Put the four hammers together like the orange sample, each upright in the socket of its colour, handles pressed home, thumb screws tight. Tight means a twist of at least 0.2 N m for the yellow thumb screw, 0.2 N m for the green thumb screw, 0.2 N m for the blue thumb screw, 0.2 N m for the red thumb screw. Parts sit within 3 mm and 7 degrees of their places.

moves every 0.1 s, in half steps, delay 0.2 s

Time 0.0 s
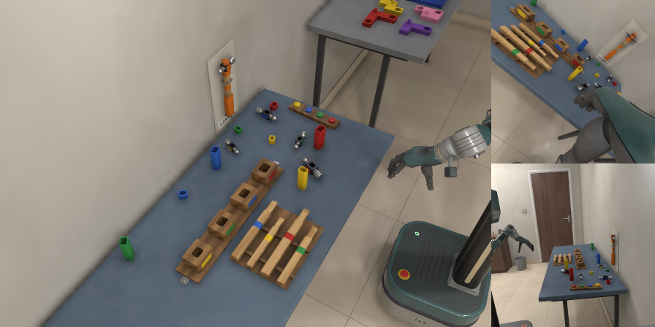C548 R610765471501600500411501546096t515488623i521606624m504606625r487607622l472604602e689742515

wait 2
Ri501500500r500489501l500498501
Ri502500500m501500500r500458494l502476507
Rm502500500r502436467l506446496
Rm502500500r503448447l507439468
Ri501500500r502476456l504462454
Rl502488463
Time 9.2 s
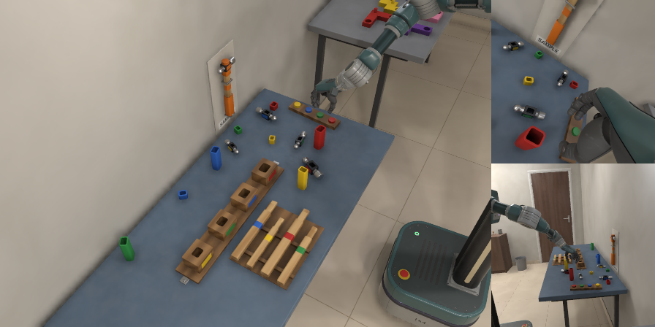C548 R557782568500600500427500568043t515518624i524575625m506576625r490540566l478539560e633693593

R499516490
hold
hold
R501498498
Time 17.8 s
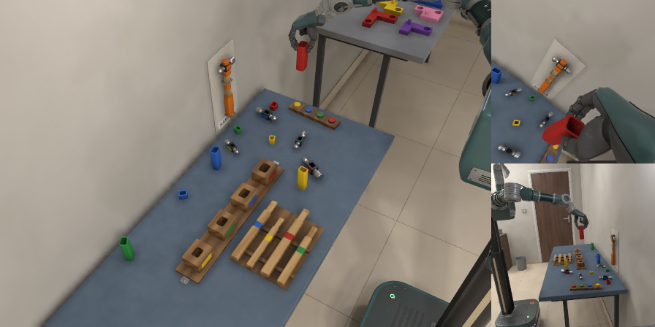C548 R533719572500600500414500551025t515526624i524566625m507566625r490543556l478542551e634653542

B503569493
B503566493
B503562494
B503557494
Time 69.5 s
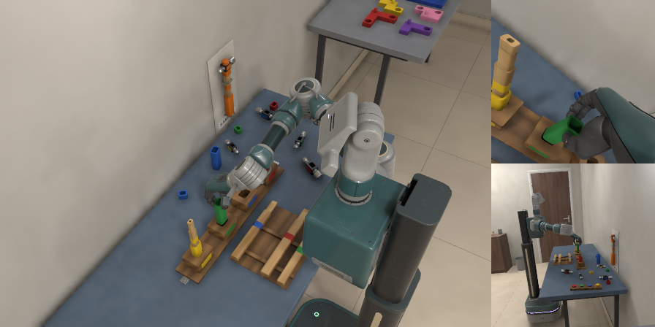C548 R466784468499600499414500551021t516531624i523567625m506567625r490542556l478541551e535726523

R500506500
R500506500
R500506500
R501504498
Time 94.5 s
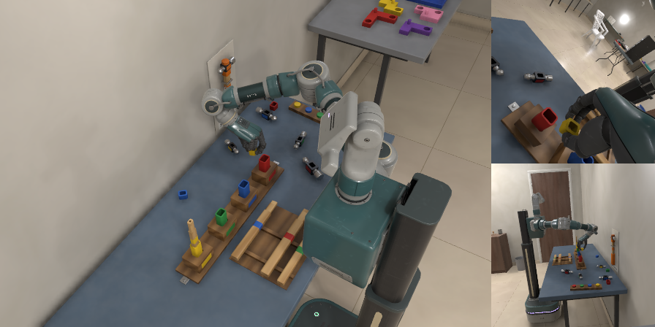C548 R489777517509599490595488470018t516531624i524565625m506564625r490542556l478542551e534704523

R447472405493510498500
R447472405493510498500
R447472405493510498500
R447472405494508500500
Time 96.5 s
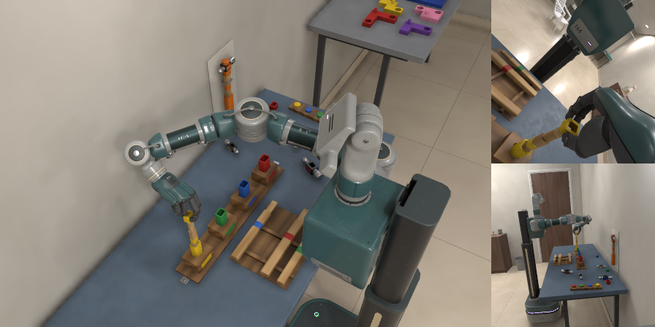C548 R446758441512596473586476455018t516531624i524565625m506564625r490542556l478542551e493710484

R501502502498500499500
R499504504498498499500
R499506504
R501508504500498500500
R501508502
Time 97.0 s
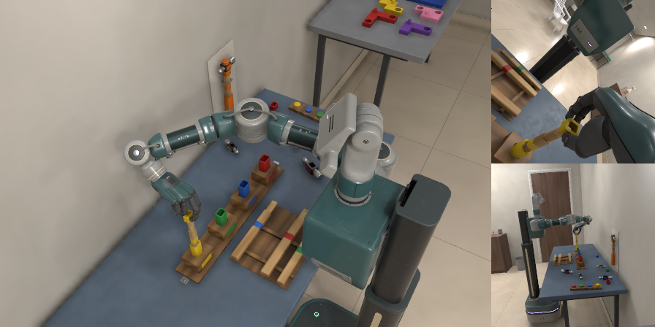C548 R446759442513595472586475456018t516531624i524565625m506564625r490542556l478542551e493711484

R501506498
R502504493
R504502491
R504500491
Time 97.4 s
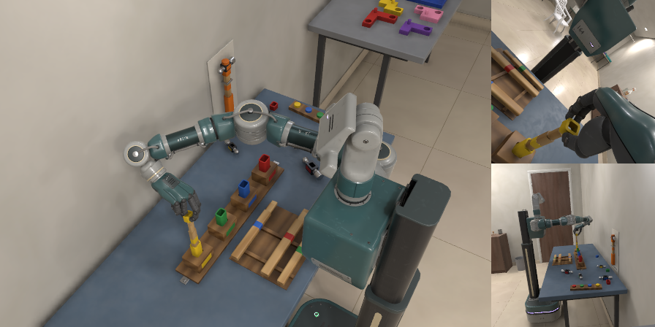C548 R446761442513595472586475456018t516531624i524565625m506564625r490542556l478542551e493712483

R504500491502500501500
R504500491512500505500e500500500
R504502493517500508500e501496502
R504502493519500507500
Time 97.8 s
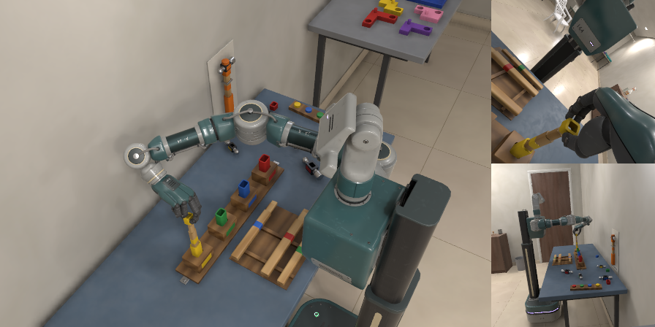C548 R446761441513596473587476456018t516531624i524565625m506564625r490542556l478542551e493711483

R505502495519500507500
R504500493519500509500
R505500495519500509500e500490500
R503500495519500507500e499502498
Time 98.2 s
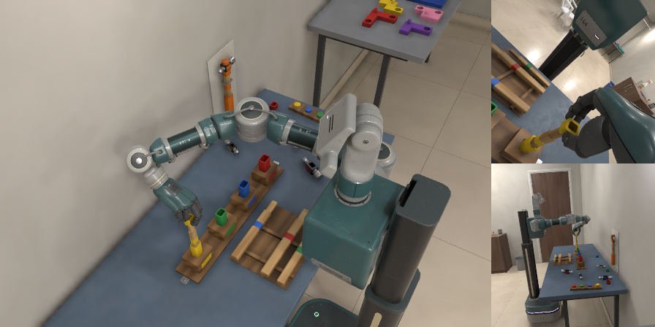C548 R446762440506599489588489453018t516531624i524565625m506564625r490542556l478542551e493708484

R503504495514500506500
R501508498
R501508502
R501510502
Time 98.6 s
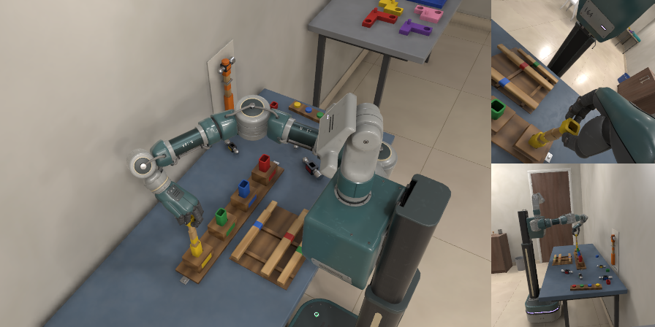C548 R446762440502600498588498453018t516531624i524565625m506564625r490542556l478542551e493708484

R502510499
R501510498
R501510498
R501510498
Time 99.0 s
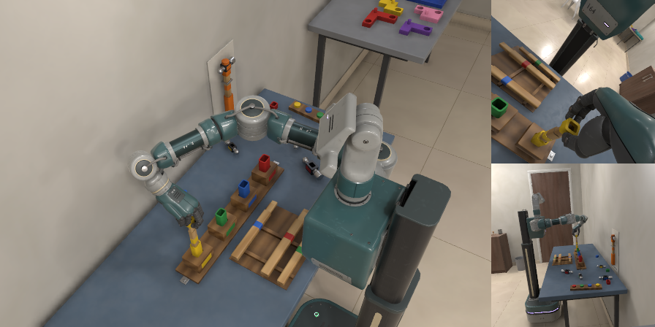C548 R446764440502600498588498453018t516531624i524565625m506564625r490542556l478542551e493709484

R501510498
R501510498
R502510499
R502510499
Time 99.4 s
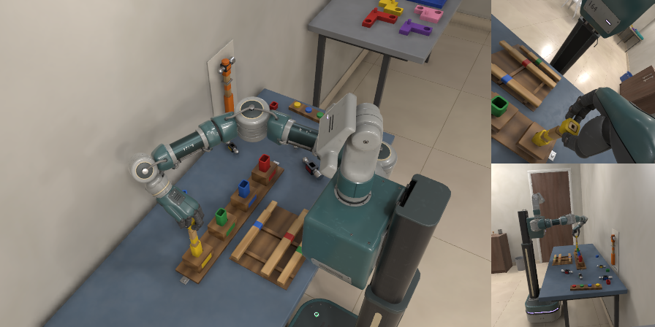C548 R446767440502600498588498453018t516531624i524565625m506564625r490542556l478542551e493710484

R502510499
R501510498t500517495i498491498m500491497r500501499
R501510498
R501510498
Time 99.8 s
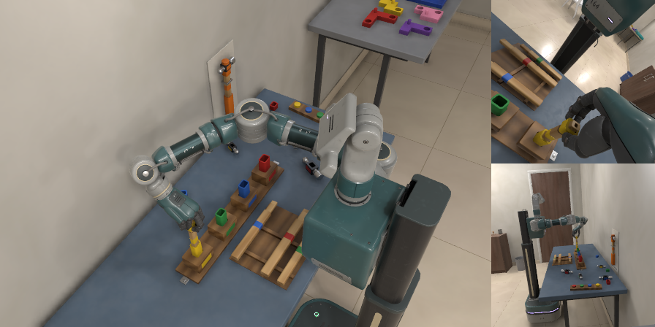C548 R446769440502600498588498453018t516531624i524565625m506564625r490542556l478542551e493711484

R501510498
R501510498
R502510499
R502510499e498518499
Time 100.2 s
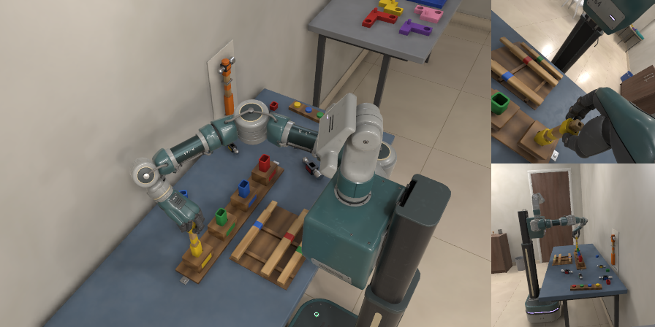C548 R446771440502600498588498453018t515531624i523564626m507564626r490543556l478542551e493713484

R501500498e499502498
hold
R499500498
hold
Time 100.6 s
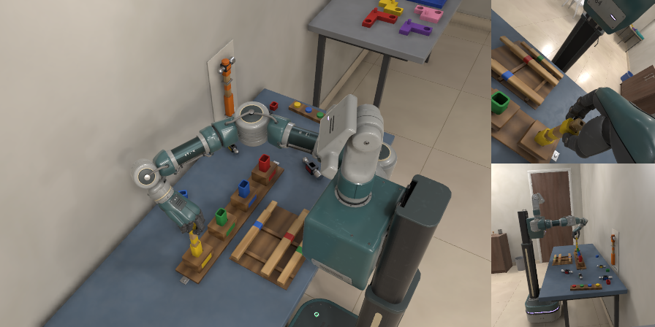C548 R446772440501600498588498453018t515531624i523564626m507564626r490543556l478542551e493713484

hold
Rt502517494
Rt502516495i500492497
Rt501508498i500496499m500496498
Rt499500500i499500500m500500501e500510500
Rt500499500i499501500m500501500
Rt500498500i499502500m500502500
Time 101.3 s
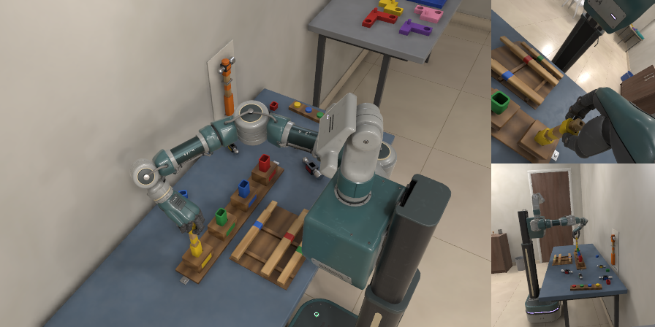C548 R446772440502600498588498453020t515530624i523565626m507565626r490543556l478542551e493713484

Rt500498500i500502500m500502499
Rt500497500i500503500m500503500
Rt500493500i500506500m500507500r500499502l500499501
Ri501505500m500506500r500498506l500498505
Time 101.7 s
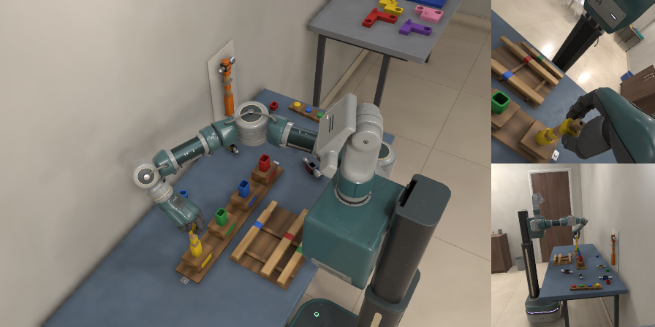C548 R446772440502600498588498453024t515528625i523567626m507567626r490543556l478542551e493714484

Rr500499505l500499504
Rr500499503l500499503
Rm500500499r500498504l501498503
hold
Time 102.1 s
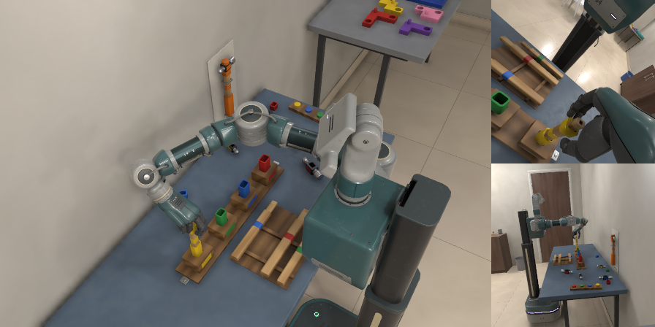C548 R446772440502600498588498453036t515522625i524572626m507573626r490541561l478540555e493714484

R502490499l501499503e498506499
R502478499r500500502e498502499
R504464499e500488500
R503450497r500501501l500501501e499476498
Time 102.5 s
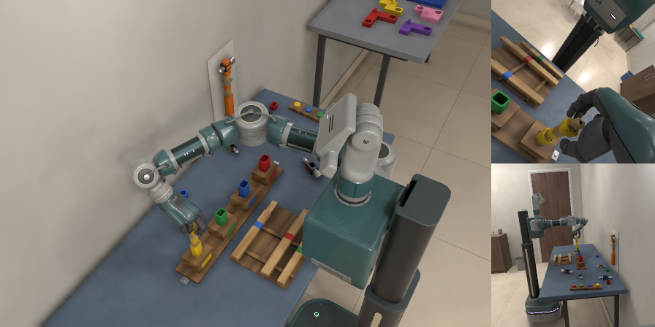C548 R446770440502600498588498453036t515522625i524572626m507573625r490539565l479538558e493714484

R513450511t500499500r500501501e511476516
R533464530499500502500e527482546
R554486551495500504500e548494576
R568510564491502505500e563508591
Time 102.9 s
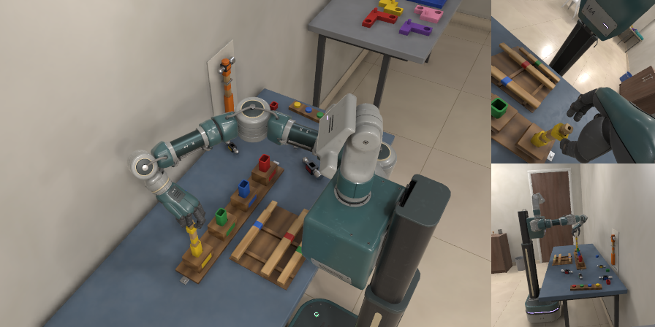C548 R449761443501600498588498453037t514521624i524572626m507573625r490540566l479539559e496709489

R574538565491502505500e573524592
R574556556491504505500e575538583
R572566549491504505500
R568572543491504505500
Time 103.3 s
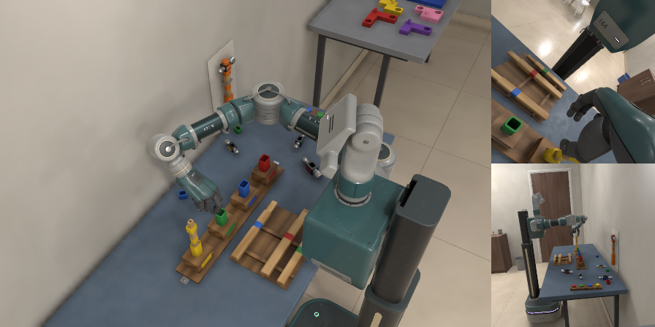C548 R462765455497600493588499452037t514521624i524572626m507573625r490540566l479539559e511713508

R567576539491504507500
R566576536491504507500
R569576533493504504500
R575574529493506504500
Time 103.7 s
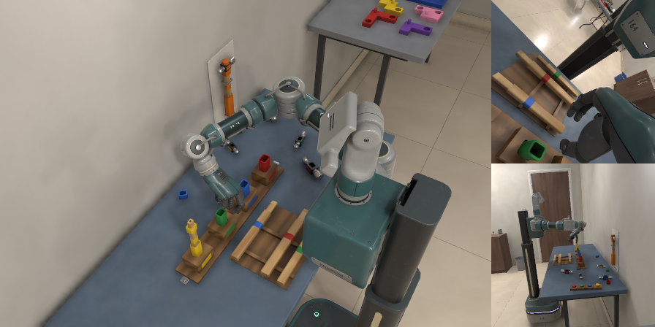C548 R476781464492599486586500449037t514521624i524572626m507573625r490540566l479539559e527722520

R571566524493504506500
R565556517493504506500
R546546510
R524534504
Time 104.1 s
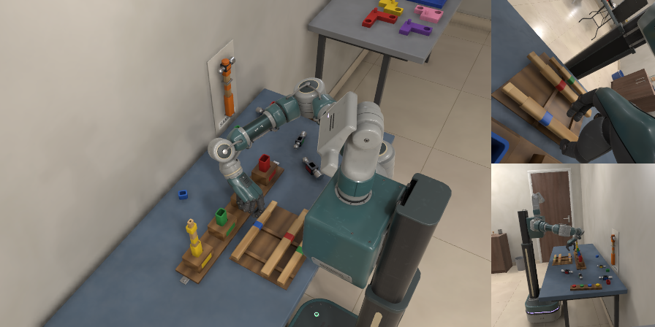C548 R491795470488597481584500446037t514521624i524572626m507573625r490540566l479539559e544729526

R506520500500500500500
hold
R499500498
hold
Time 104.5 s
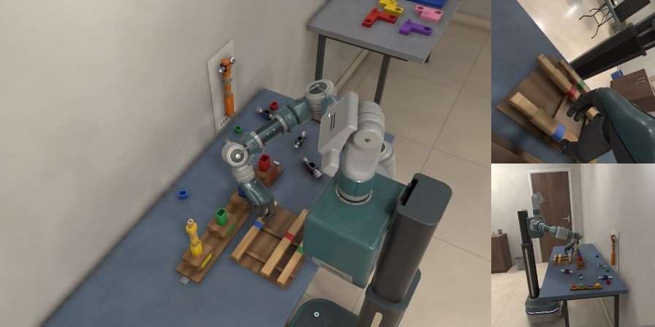C548 R496802471487597480584500445037t514521624i524572626m507573625r490540566l479539559e547731527

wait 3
R499500498
hold
hold
R501502496
R501516496
R503532495
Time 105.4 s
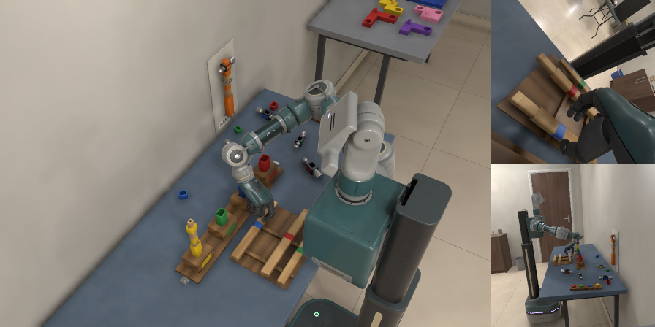C548 R495802471487597480584500445037t514521624i524572626m507573625r490540566l479539559e546731527

R503542495
R503546495t501503500i500497500m500498501
R501538498t501505499m499499500
R501524498t501512498i499494499m499495499r500500498l500500498
